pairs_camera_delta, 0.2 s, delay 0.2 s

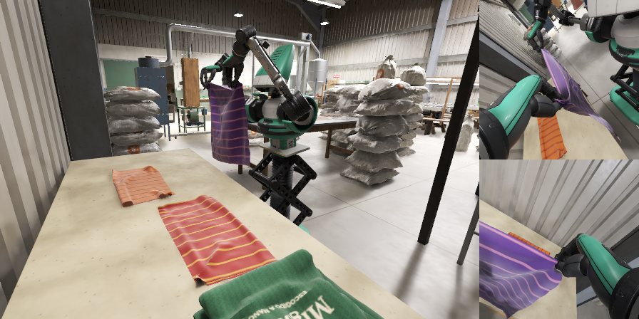R -191 -427 1335, -22 97 -2, -80 -20 -56, 0, tips 12 46 123, 22 48 125, 2 47 126, -12 47 122, -28 49 109. L -19 -329 1037, -7 91 41, 41 40 -82, 0, tips 10 -48 122, 21 -50 126, 4 -54 127, -12 -47 122, -27 -49 110. Base. Camera 1268, 1 -96 -29

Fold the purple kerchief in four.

R: position x=+0 y=+0 z=+0 rotation rx=-0.1 ry=+0.0 rz=+0.0 thumb thumb_x=+8 thumb_y=+34 thumb_z=-20 index index_x=-3 index_y=-22 index_z=-11 middle middle_x=+3 middle_y=-11 middle_z=-7 ring ring_x=+0 ring_y=+1 ring_z=+0 little little_x=+0 little_y=+0 little_z=+0 | L: position x=+0 y=+0 z=+0 rotation rx=-0.1 ry=+0.0 rz=-0.1 grip=+1 thumb thumb_x=+10 thumb_y=-33 thumb_z=-19 index index_x=-3 index_y=+21 index_z=-11 middle middle_x=+1 middle_y=+14 middle_z=-7 ring ring_x=+0 ring_y=+0 ring_z=+0 little little_x=+0 little_y=+0 little_z=+0 | base forward=+0 left=+0 turn_left=+0.0
